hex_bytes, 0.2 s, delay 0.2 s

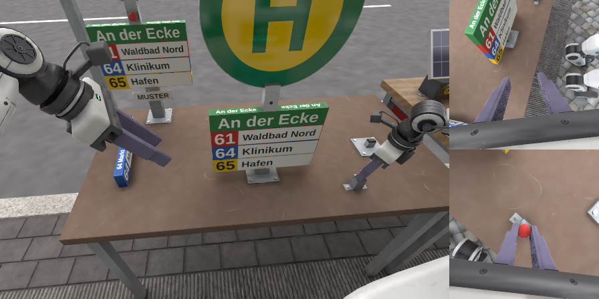R 427 596 496, -13 98 16, 77 0 64, 22. L -140 337 351, 50 83 24, 46 -1 -89, 54. Base. Camera 664, -1 69 72, 100 2 0

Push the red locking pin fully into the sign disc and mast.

87D7C964D7A48017BFFFB800800800800800800940800800800
